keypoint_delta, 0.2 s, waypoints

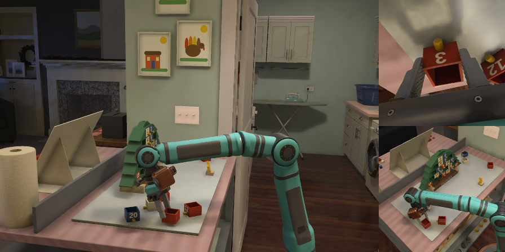R -81 585 1301, 33 94 -10, 29 0 96, 50. Base. Camera 638, 0 19 98, 100 -2 0

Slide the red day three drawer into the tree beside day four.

R502472537475499491506499463
